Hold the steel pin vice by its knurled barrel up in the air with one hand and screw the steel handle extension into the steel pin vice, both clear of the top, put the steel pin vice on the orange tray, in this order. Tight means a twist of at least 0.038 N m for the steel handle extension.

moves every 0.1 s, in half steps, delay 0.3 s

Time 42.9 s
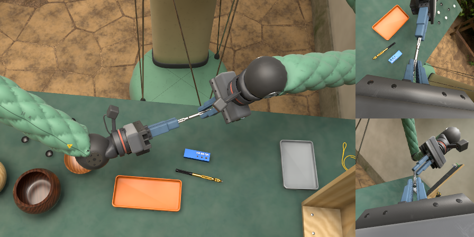C565 R503716347593498537523424439018e364638372 L519716353445584502463474589008e654711407

hold
hold
R502498504456502482500
R502498504414502464500
R498500504393502456500
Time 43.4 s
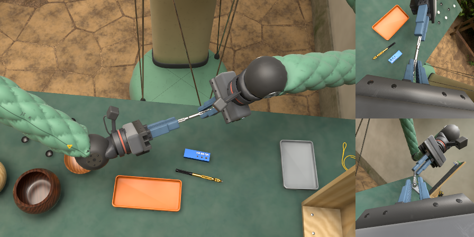C565 R503716347593499538524425438018e364637371 L519716354445584502463474589008e654711407

R498496502393502456500e484562524
R500498500391502454500
R502496500391502456500
R502498502393502456500
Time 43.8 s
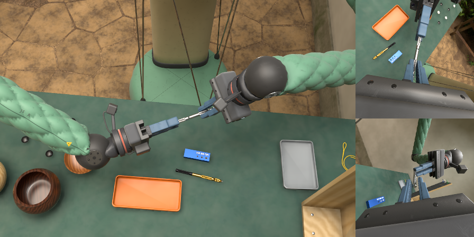C565 R503716347593499537503401490018e360646376 L519716354445584502463474589008e654711407

R500496502391502456500
R502498504393502456500
R500498502393502456500e498558522
R500498502393502456500
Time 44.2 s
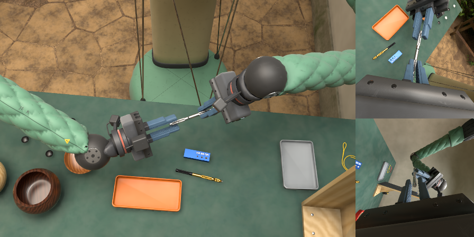C565 R503716347593498538473426562018e355658383 L519716354445584502463474589008e654711407

R502496502391502454500
R502498504393502456500
R502498502393502456500e506554522
R502496502393502456500
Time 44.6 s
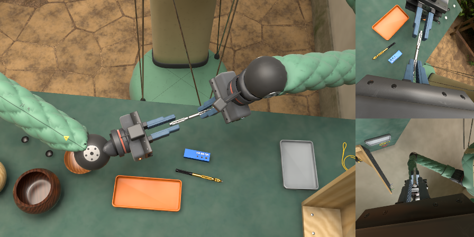C565 R503716347593499538462501593018e353669389 L519716354445584502463474589008e654711407

R502496502391502454500
R502498504393502456500
R502498502393502456500e512558525
R502498502393502454500
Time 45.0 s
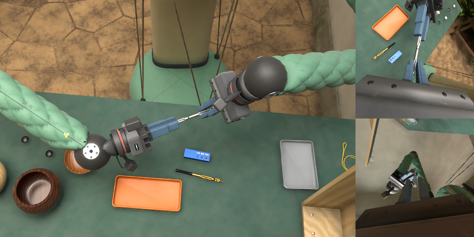C565 R503716347593499538476575562018e352680395 L519716354445584502463474590008e654711407

R502498502393502454500
R502498504391502454500e518556524
R502496502391502456500
R502496502391502456500
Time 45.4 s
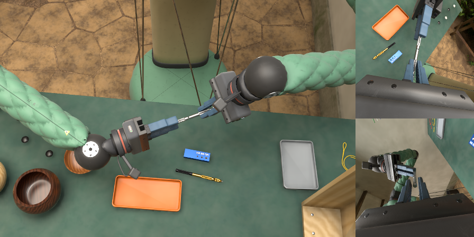C565 R503716347593498538505599491018e354692402 L519716354445584502463474589008e654711407

R500498502393502456500
R500498502393502454500e529560525
R502498504393502456500
R502498502391502456500
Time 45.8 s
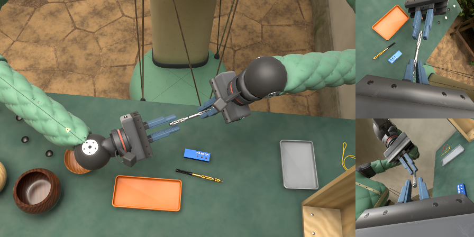C565 R503716347593499537531558425018e356702408 L519716354445584502464474589008e654711407

R502498504391500454500
R502498502393500454500e542558524
R502498504393502456500
R502496502393502456500
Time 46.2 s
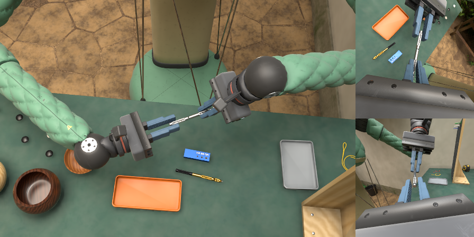C565 R503716347593499537536479409018e361714415 L519716354445584502463474589008e654711407

R502498504400502459500
R502496502435500472500
R500496502475500490500
R500496500496500498500
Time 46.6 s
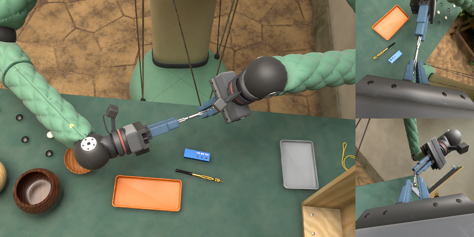C565 R503716347593498538518413453018e369726422 L519716354445584502464474590008e654711407

R500498502
R500498502500500500489
R502498504
hold
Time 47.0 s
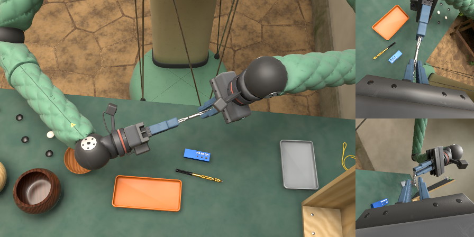C565 R503716347593499537510405471018e373730424 L519716354445584502464474589008e654711407

hold
R502498502508500503500
R502498502544498518497e486478477
R502498502581498532500
